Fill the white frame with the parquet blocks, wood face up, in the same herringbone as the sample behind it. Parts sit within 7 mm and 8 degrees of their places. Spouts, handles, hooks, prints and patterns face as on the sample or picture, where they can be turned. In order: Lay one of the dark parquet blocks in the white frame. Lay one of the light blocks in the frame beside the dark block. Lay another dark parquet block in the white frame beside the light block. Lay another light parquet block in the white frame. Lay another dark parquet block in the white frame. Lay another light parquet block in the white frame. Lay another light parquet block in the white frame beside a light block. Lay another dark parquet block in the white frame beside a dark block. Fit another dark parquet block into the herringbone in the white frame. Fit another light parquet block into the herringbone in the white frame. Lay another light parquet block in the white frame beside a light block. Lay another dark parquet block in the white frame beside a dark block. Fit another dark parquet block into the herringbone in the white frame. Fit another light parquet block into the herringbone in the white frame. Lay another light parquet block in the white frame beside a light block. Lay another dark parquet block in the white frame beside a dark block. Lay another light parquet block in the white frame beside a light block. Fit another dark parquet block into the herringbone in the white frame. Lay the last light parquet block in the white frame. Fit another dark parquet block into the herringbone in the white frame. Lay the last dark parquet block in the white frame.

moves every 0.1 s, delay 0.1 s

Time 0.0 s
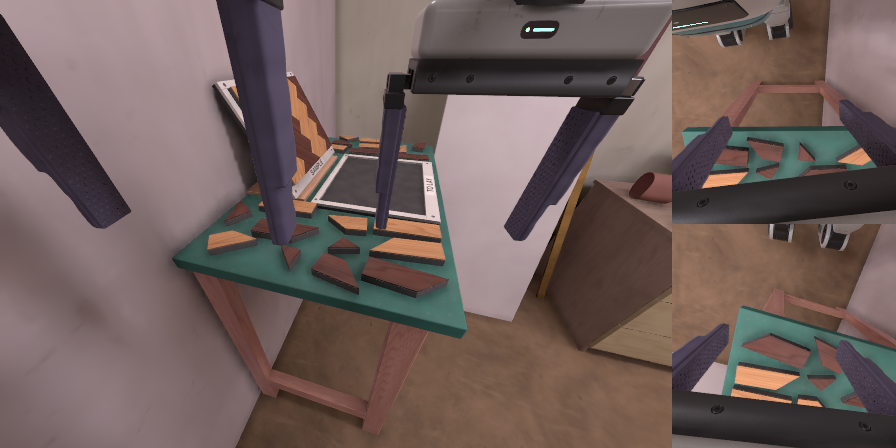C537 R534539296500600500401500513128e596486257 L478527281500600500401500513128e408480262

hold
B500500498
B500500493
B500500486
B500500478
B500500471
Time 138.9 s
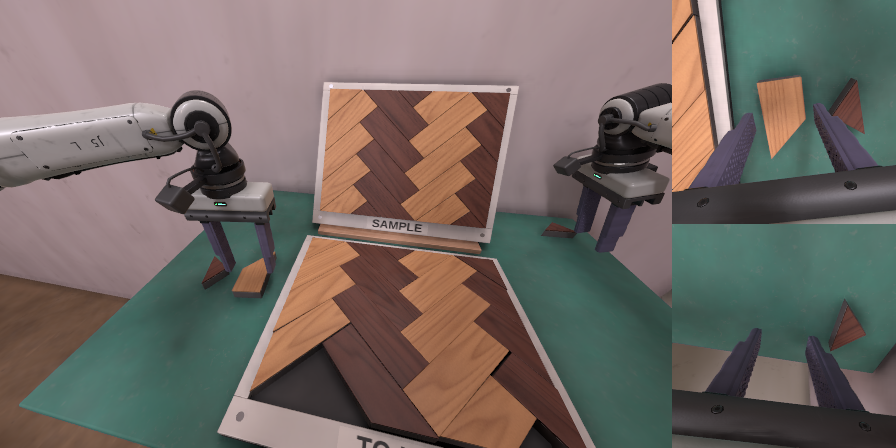C537 R644582340534594494516500599053e614524270 L463586323500600500400500504069e396525288

L500509500
L500506500
L500503501500500499460
L500501501500500500460
L500500500500500500460
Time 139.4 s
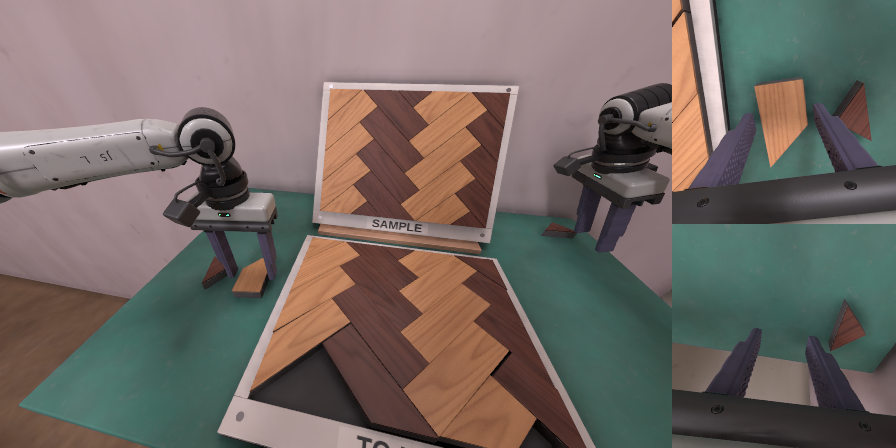C537 R644582340534594494516500599053e614524270 L462590323500600500400500504069e396527288

hold
L500500500500500500460
L500500500500500500490
L500499500500500500490
L500495500500500500490
L500490500
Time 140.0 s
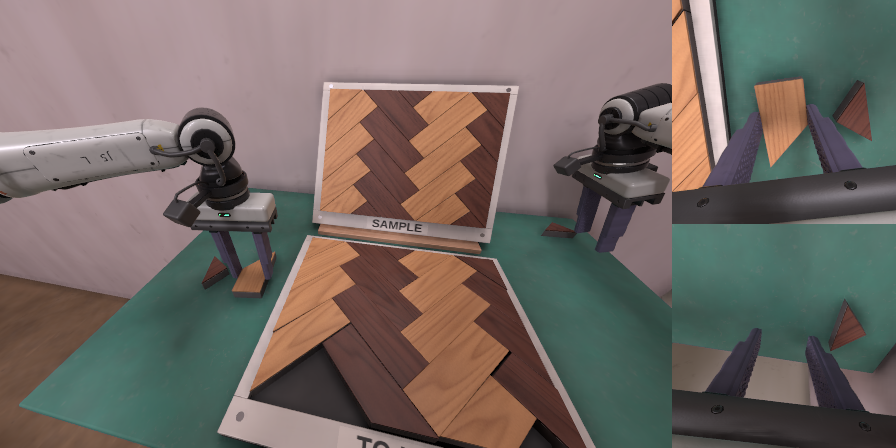C537 R644582340534594494516500599053e614524270 L462590323500600500400500504053e396527289

L500484500
L501480499500499500500
L503481495500494500500
L506484490500488500500
L512489482500477500500e504488499
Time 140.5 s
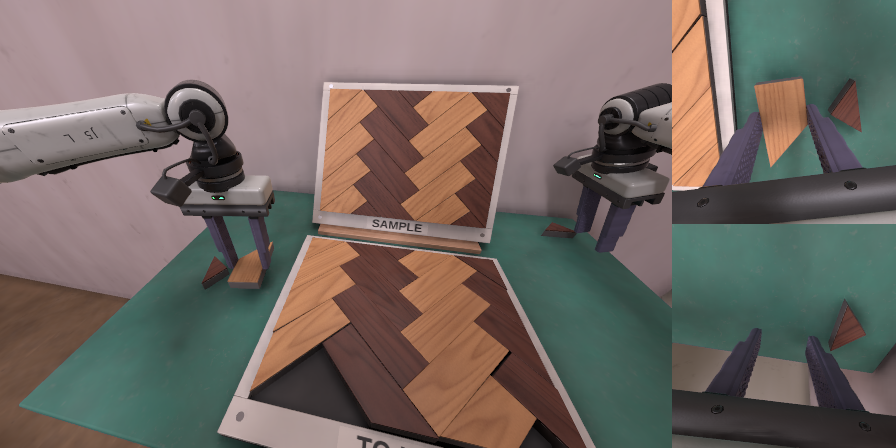C537 R644582340534594494516500599053e614524270 L463582322500600500400500500053e396523288

L517493474500466500500e505486499
L520495468500459500500e507486500
L522496465500455500500e509485501
L522497465499454499500e511484501
L522498466499454499500e513483501
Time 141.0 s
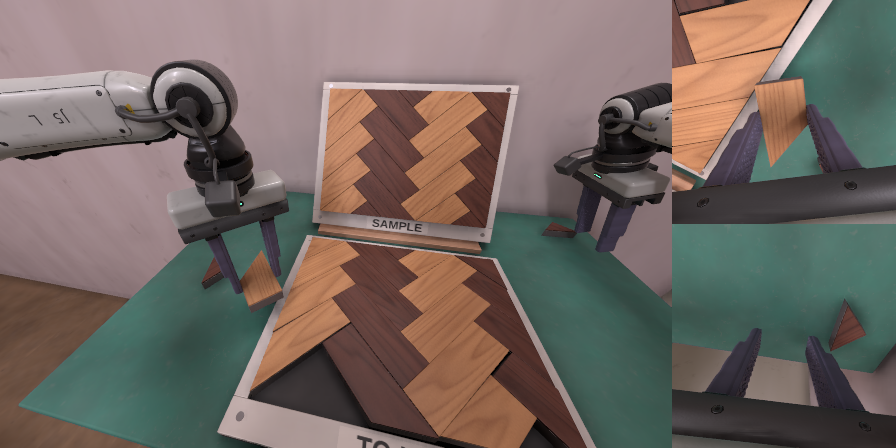C537 R644582340534594494516500599053e614524270 L472577307499600501421500439053e400516288

L522500466499454499500e516481501
L523501465500455499500
L523502465500455499500
L522504466499454499500
L520505468499456499500e525476496
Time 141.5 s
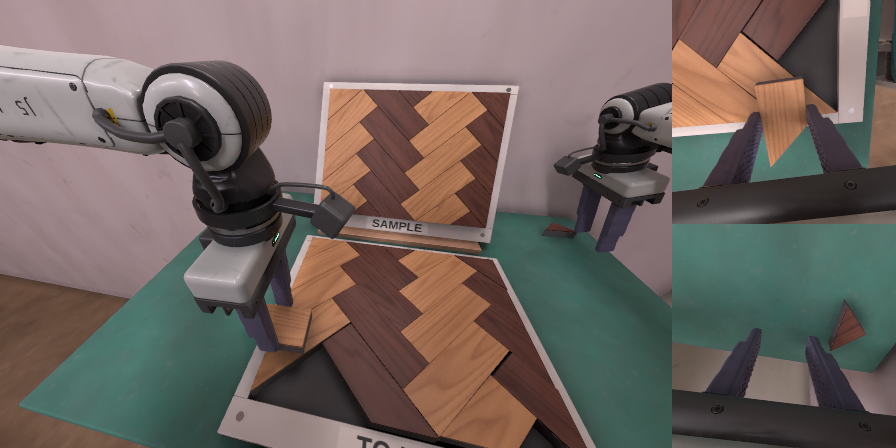C537 R644582340534594494516500599053e614524270 L485578288500600501495501400053e410505289

L518505471500461500500
L514503479500472500500
L509502487499483499500
L503501494499492499500
hold
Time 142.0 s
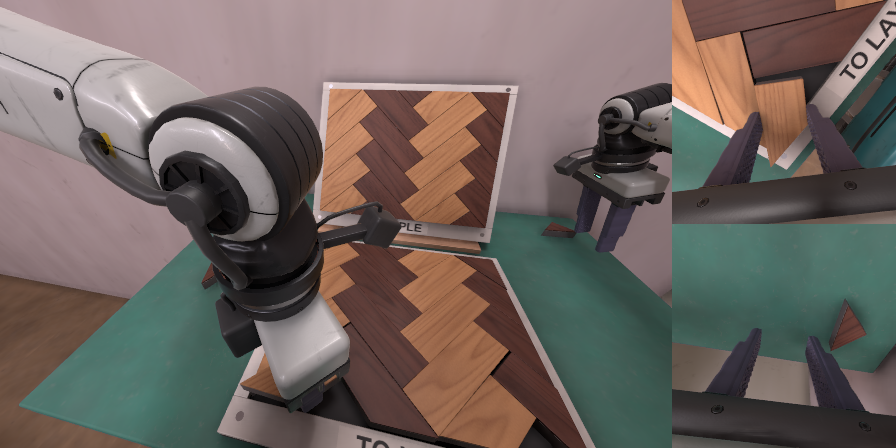C537 R644582340534594494516500599053e613524270 L493580274500600500554500416053e422494287

hold
L500500501500500500500
hold
L500500500
L500501500
L500505501
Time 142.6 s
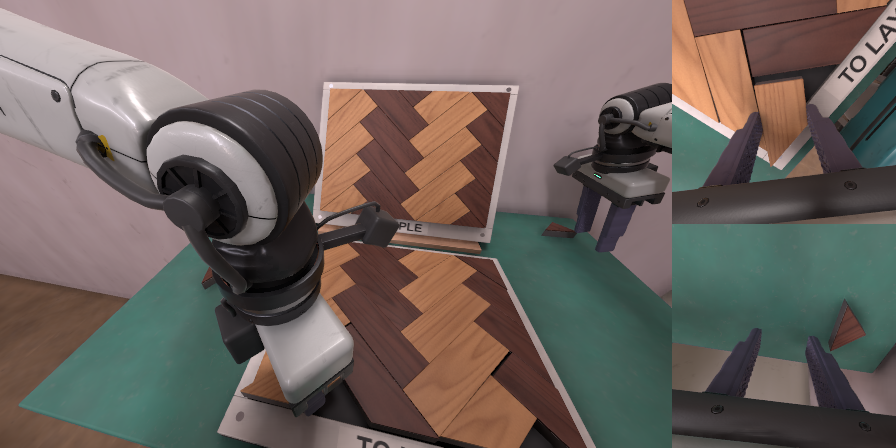C537 R644582340534594494516500599053e614524270 L494580274500600500556500417053e422494287

L500508502
L500509501
L501508502
L501504505
L501502506
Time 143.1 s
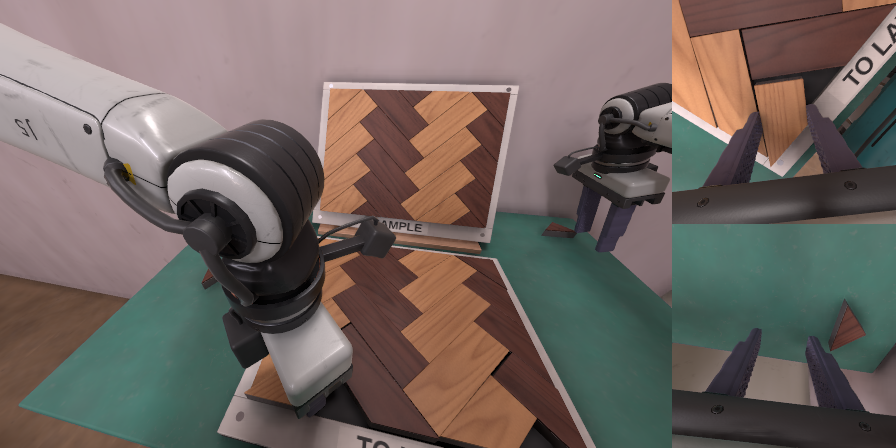C537 R644582340534594494516500599053e614524270 L494584275500600500556500417053e423496289

L501503503
L500504501
L500504500
L500504500
L500503500
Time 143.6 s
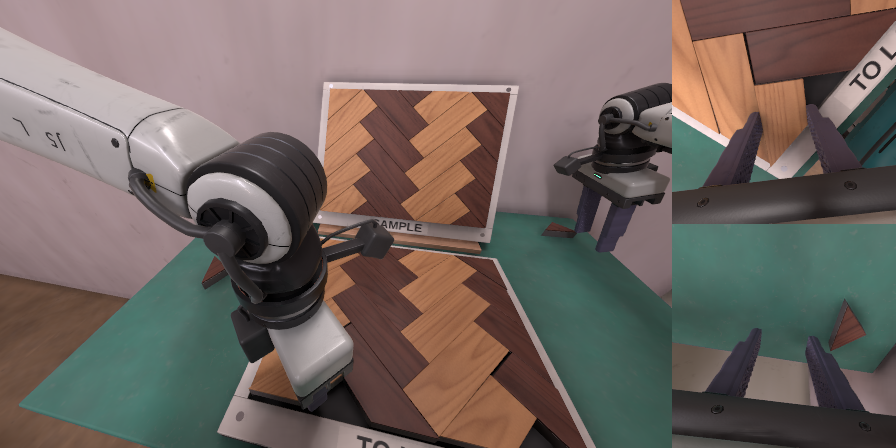C537 R644582340534594494516500599053e614524270 L494586276500600500556500417053e423497289

L500502500500499500510
L500501500500499500508
hold
hold
R501498503500498499460 L500497499
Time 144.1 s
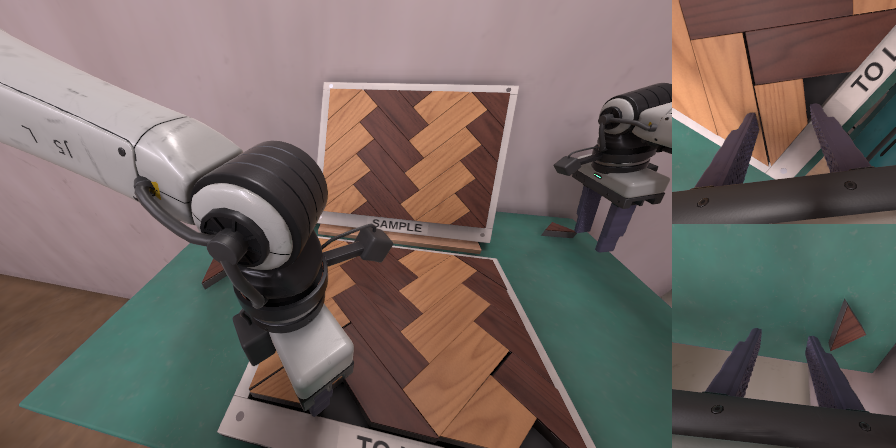C537 R644582340534594494516500599053e614524270 L494587276500600500557500418061e423497290

R503495507500494498500 L500493499
R505494514500487497500 L497489503500504500500
R508495524500479495500 L491487509500510500500
R510496531501473493500 L482489518500520500492e475509496
R511498535502470492500 L472492528500533500500e464519496
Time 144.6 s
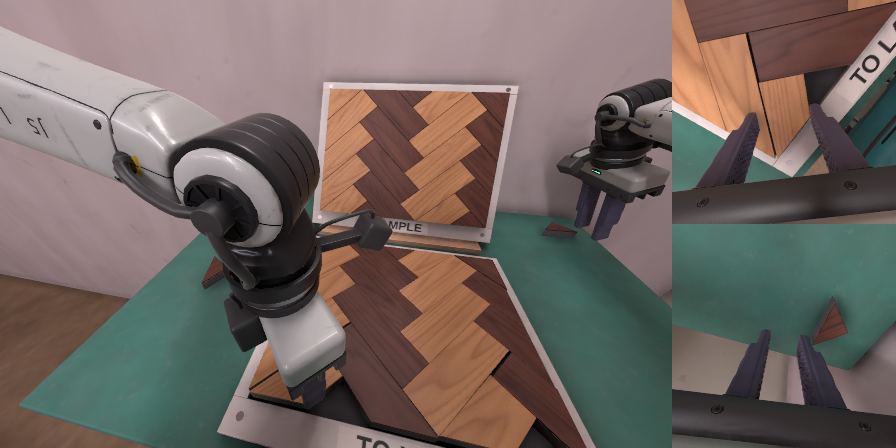C537 R646580347539592501496500600022e611524272 L492583278500600500551500414061e420497289

R511501535502471492500 L465494535500542500500e459532498
R510504532503473493500 L462496538500545501500
R508505526503477495500 L460497539501546501500
R507504517503484497500 L461498538501547501500
R504502511502491498500 L461500539501547501500
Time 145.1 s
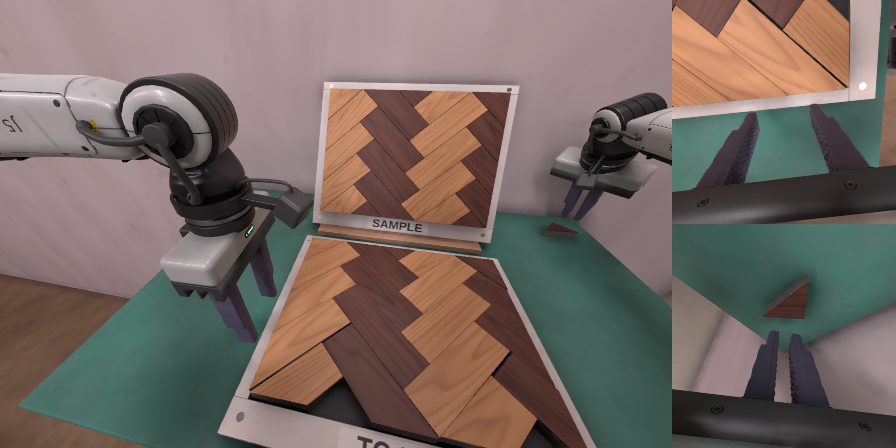C537 R652581364543586526447501585013e612527272 L473579297501600500476500403061e398513285

R501501505501496499500 L461503540501546501500e480518489
R500500502 L461506539501546501500e483515489
L462507538501546501500e488514492
L464508537501543501500e492512495
L473507528501533501500
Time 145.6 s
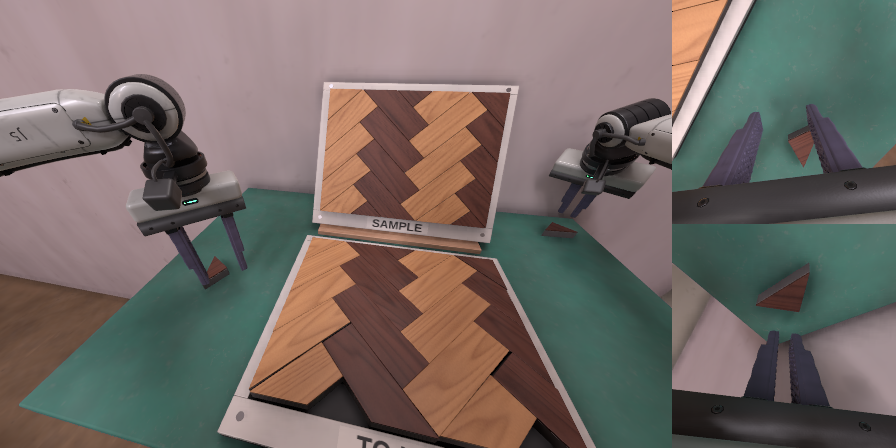C537 R653581367542585532440500580013e613528272 L452581318501600500410500457053e387523280

L483504518501521501500
L493501509501510501500
hold
hold
L500500500500500500500
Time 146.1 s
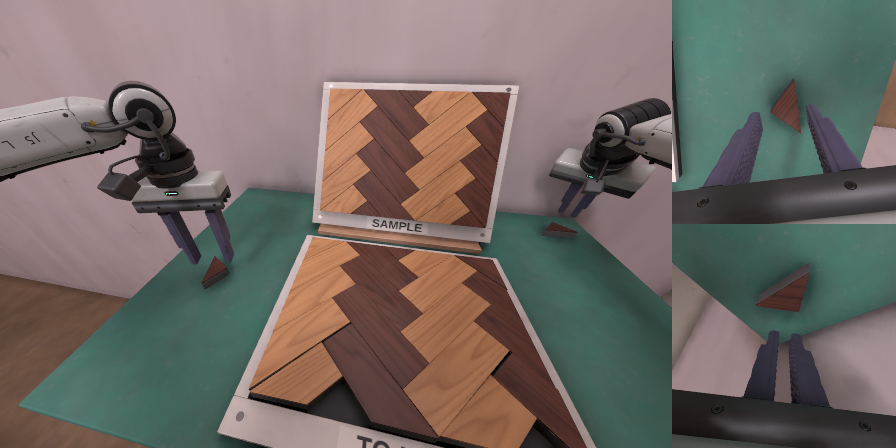C537 R653581367542585532440500580013e613528272 L443583327500600500400500491053e386526279

hold
hold
R500505499
R499509499
R500512499
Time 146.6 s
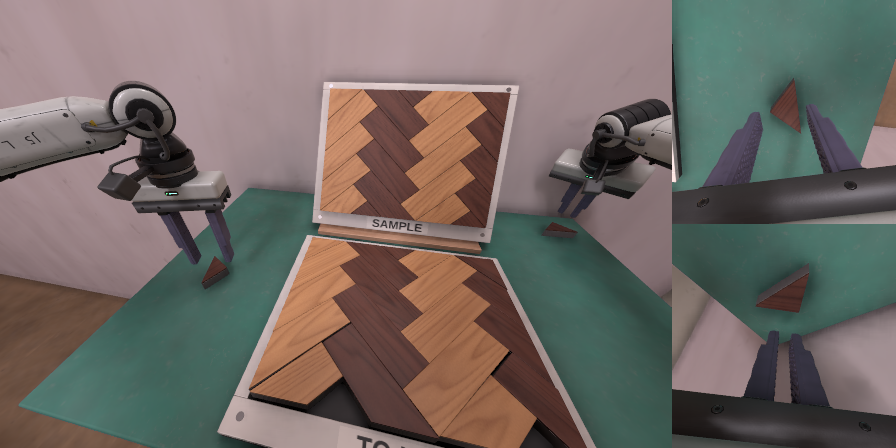C537 R653582367542585532440500580013e613528271 L443583327500600500400500491053e386526279

R500513500
R500513500
R500511500
R500508500
R499504499
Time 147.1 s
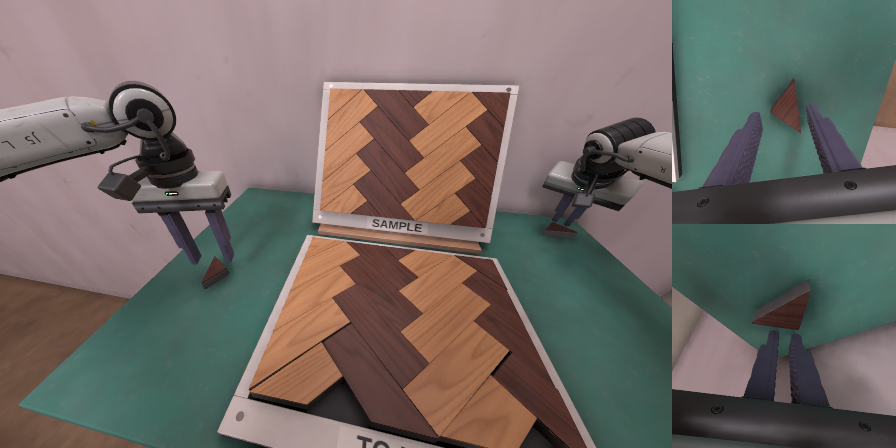C537 R653589367542585532440500580013e614531271 L443583327500600500400500491053e386526279

R497502497e503495496
R494500493
R488500486
R482500480
R479501476
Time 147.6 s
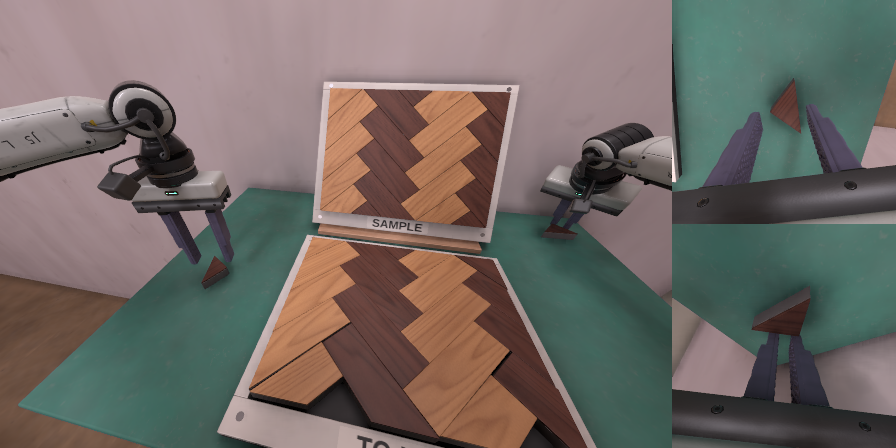C537 R650590364543585532440500580013e618528267 L443583327500600500400500491053e386526279

R479501475
R479501476
R481501479
R486501484
R492500491
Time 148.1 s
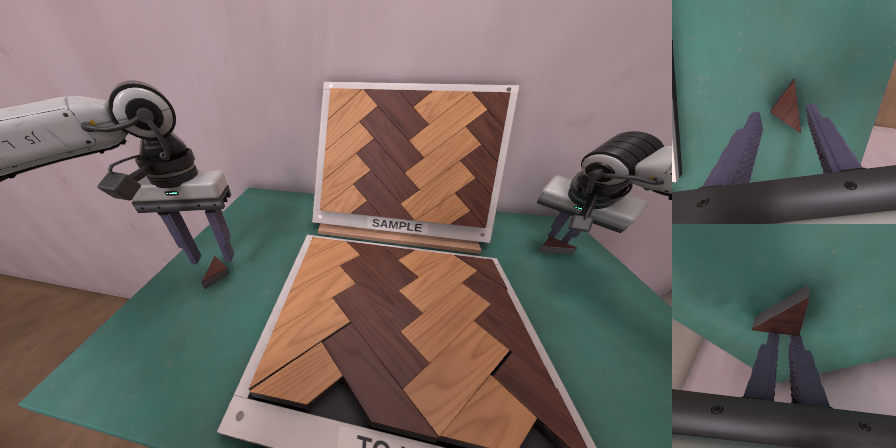C537 R639590351543584532440500580013e626525256 L443583327500600500400500491053e386526279

R496496496
R499491499499500500540
R500484500
R500480500
R499485499500505502500
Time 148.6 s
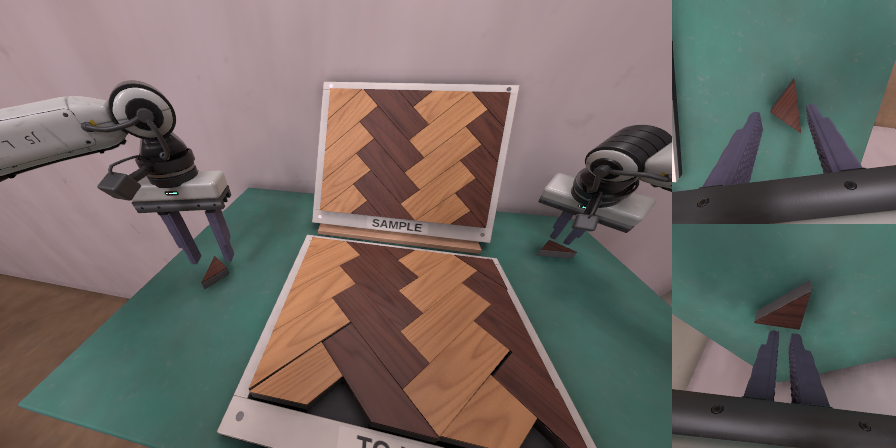C537 R636586348543585532440501580019e627524254 L443583327500600500400500491053e386526279

R498492498499513503500
R497497496497524505500
R495500494496533508500
R493501493497537510500
R493502493498536509500
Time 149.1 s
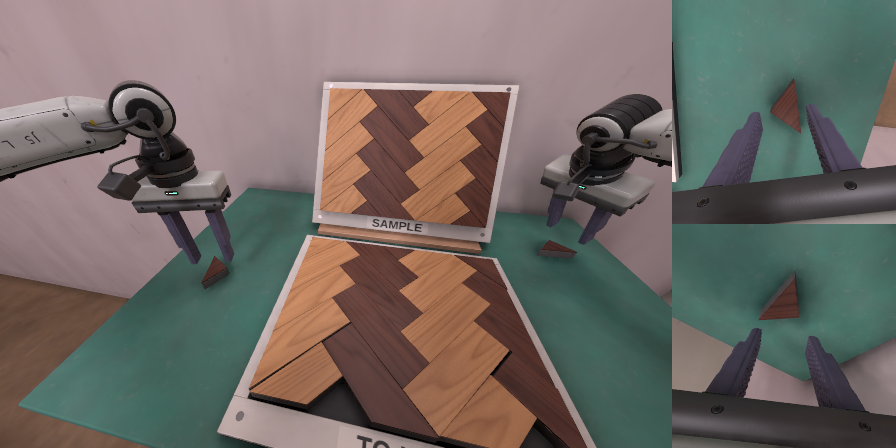C537 R635581346543589513471500596053e619521263 L443583327500600500400500491053e386526279

R495502495500526507500
R497501497501516504500
R500500498500508502500
R500500500
hold
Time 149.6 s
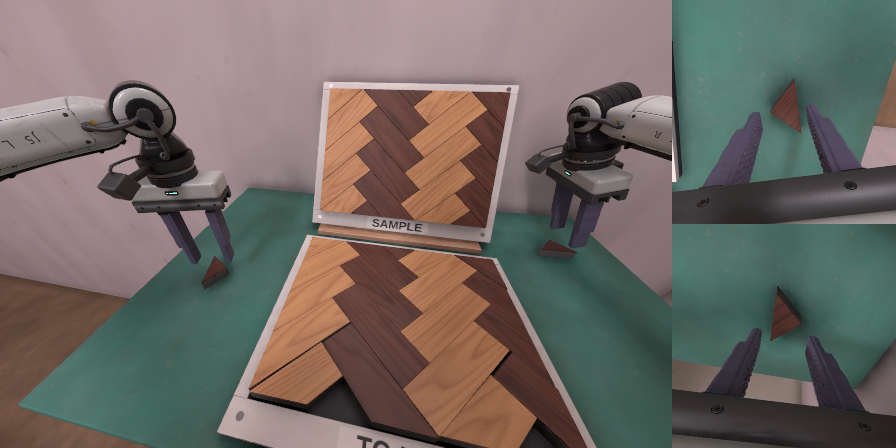C537 R633582344534594495514500599053e610523272 L443583327500600500400500491053e386526279

hold
hold
hold
R501503500
R501507501
R501511501
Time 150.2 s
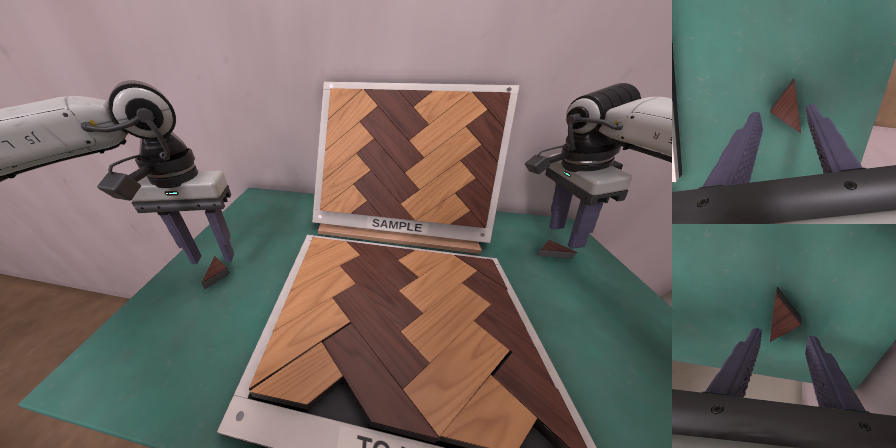C537 R633583344534594495514500599053e611523272 L443583327500600500400500491053e386526279

R500512501
R500511500
R500509500
R500506500
R500503500500500500460
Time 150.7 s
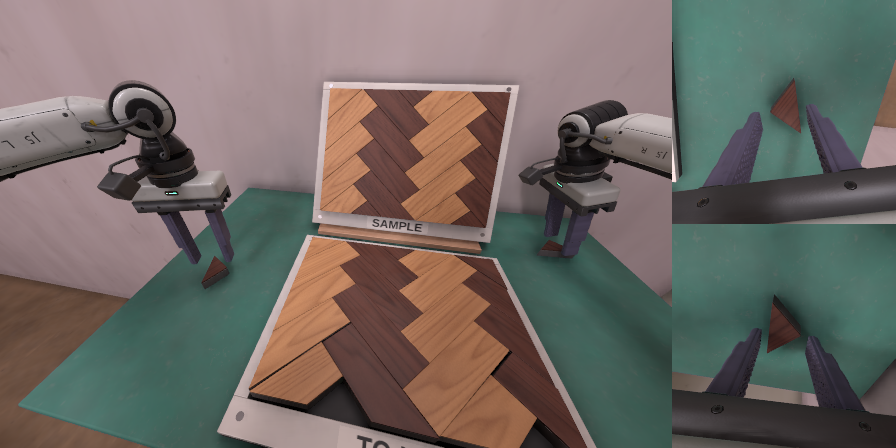C537 R633589344534594495514500599053e611526272 L443583327500600500400500491053e386526279

R500501500500500500460
R500501500500500500460
hold
hold
R500500500500500500463
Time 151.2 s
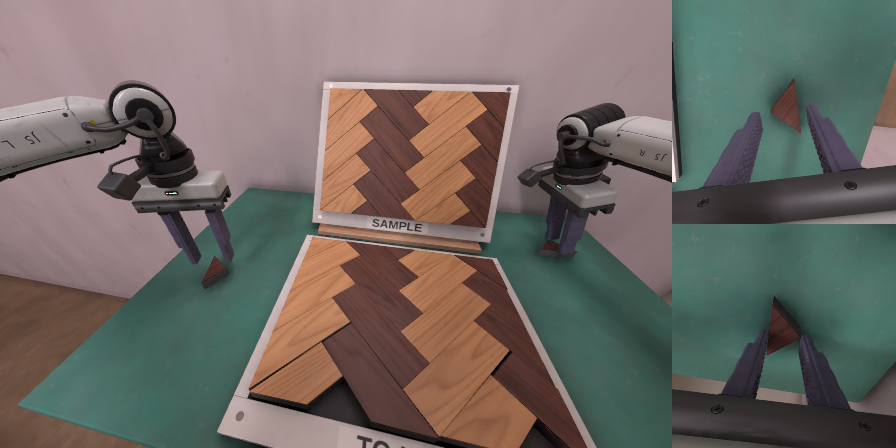C537 R633589344534594495514500599037e611526272 L443583327500600500400500491053e386526279

R500499500
R500495500
R499489500
R499483500
R499480499
R495481494
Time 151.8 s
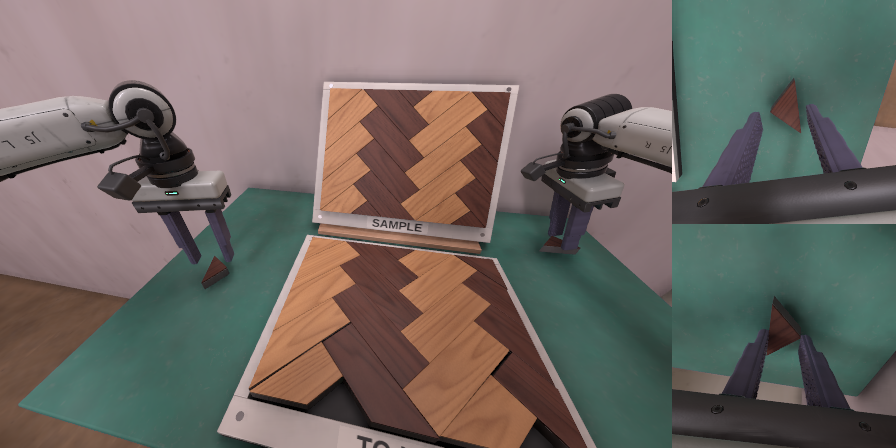C537 R633585344534594495514500599036e611524272 L443583327500600500400500491053e386526279

R490485487
R481489475500501500500e517486480
R472494465
R466496458
R464496455499501501500
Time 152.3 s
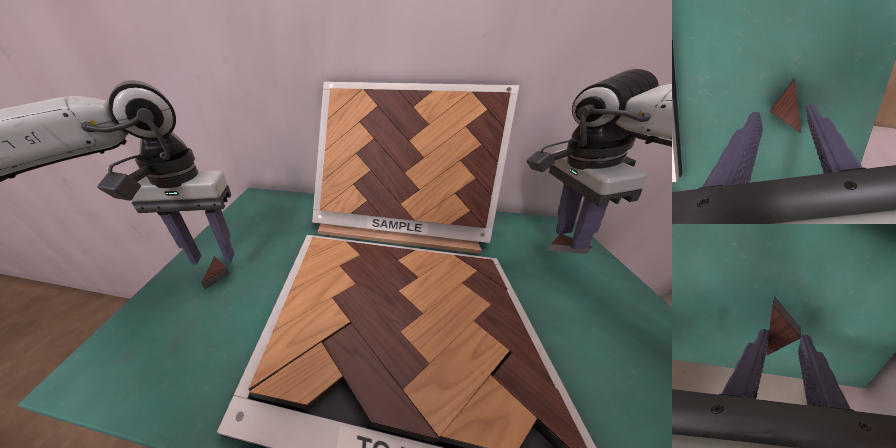C537 R624578334535594496514499599036e618518263 L443583327500600500400500491053e386526279

R463497453
R462497453e510492481
R462498453499502501500e505486483
R463499453e503489487
R463501453e501490490
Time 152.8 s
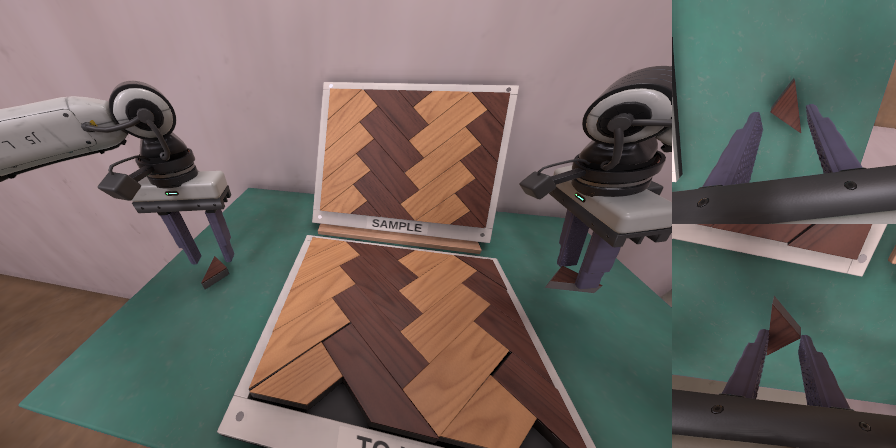C537 R604576308534594496515499599036e625514251 L443583327500600500400500491053e386526279

R462502454498501501500e497485492
R462502454498502501500e495485496
R462502453e493488500
R462504454e491487504
R462505454499501501500e487485508
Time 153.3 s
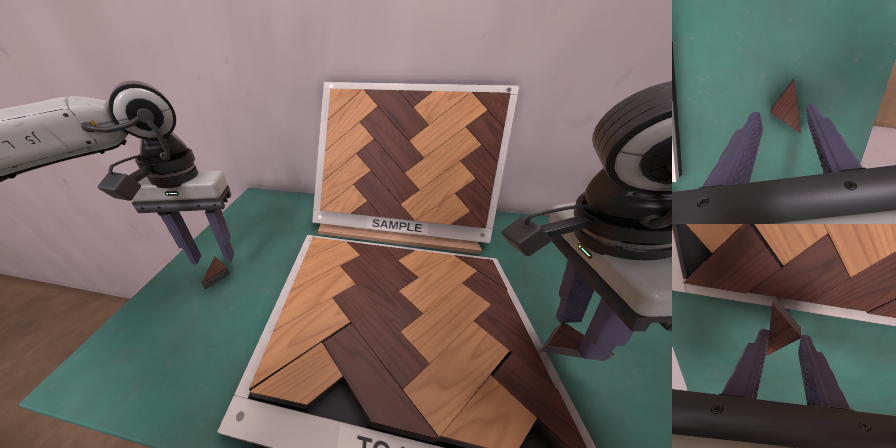C537 R583576282534594495517499599036e624507247 L443583327500600500400500491053e386526279

R464505457e483484510
R468504461499501501500e480484511
R476503471e483487509
R485502482499501501500
R492502492
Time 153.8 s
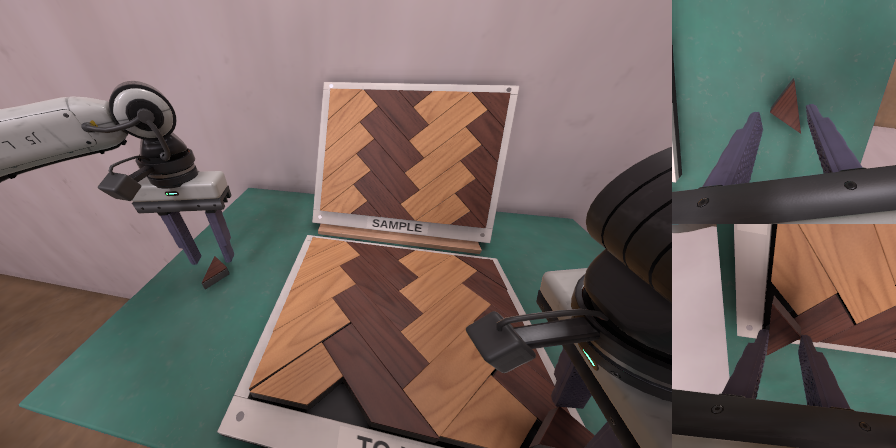C537 R566579261535594495518499598036e615498252 L443583327500600500400500491053e386526279

hold
R499500500
hold
hold
R501503501
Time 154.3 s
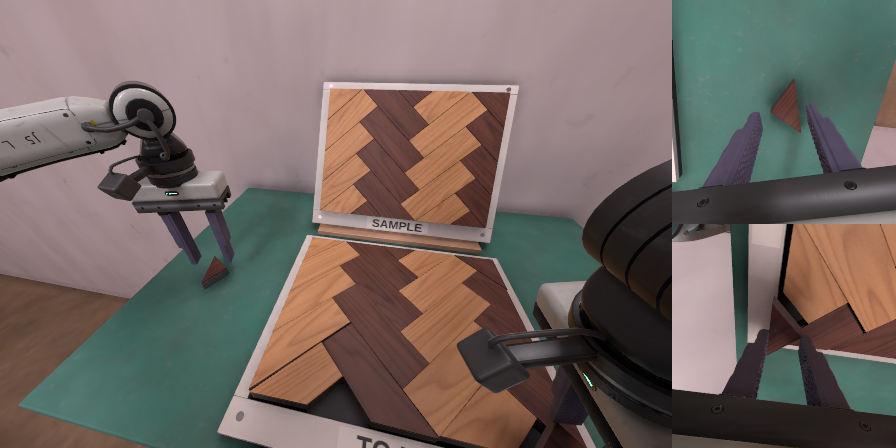C537 R564579259534594494519500598036e614497253 L443583327500600500400500491053e386526279

R502506502
R501509501 L501502500
R500510500 L501505500
R501507503 L500508499
R501503506 L500509499
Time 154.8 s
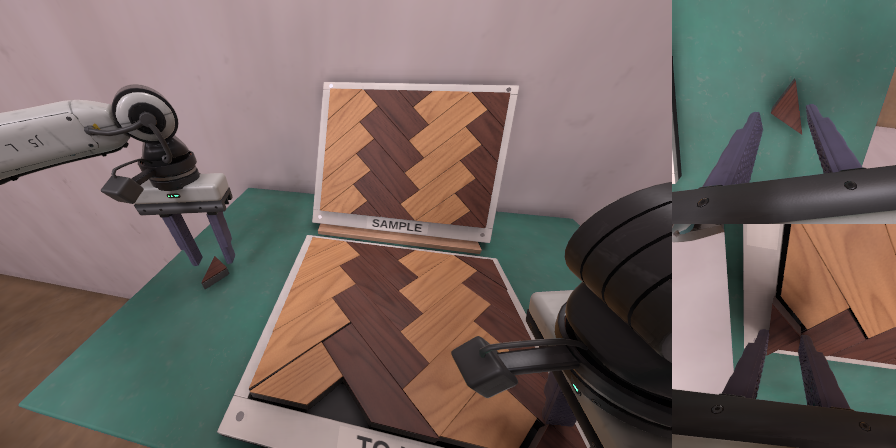C537 R565583259534594493518500598036e614499254 L443585327500600500400500491053e386527279

R500502504 L501510500
R500503501 L500510501
R500504500 L500507500
R500504499 L500505500
R500503498 L500504500
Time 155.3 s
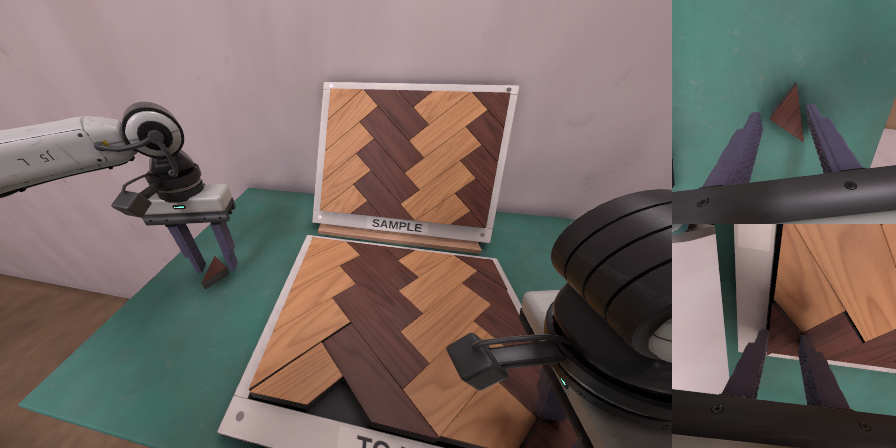C537 R565585261534594494519500598036e614500256 L443589327500600500400500491053e386528279

R500502499500500500510 L500502500500501500460
R500501500500500500509 L500500500500501500460
L500500500500500500460
hold
hold
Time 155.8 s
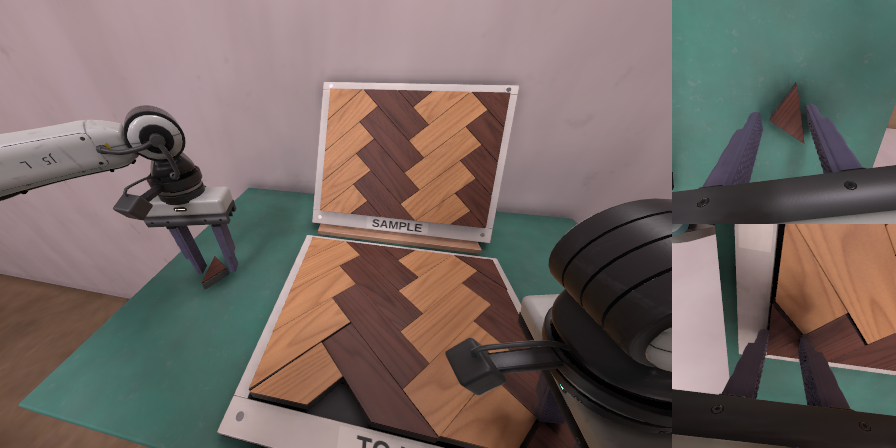C537 R565586260534594494519500598044e614501256 L443590327500600500400500492045e385529279

L500500500500500500463
R500499500 L500499500
R500495500 L500495500
R501490500 L500490500
R505484501 L500484500
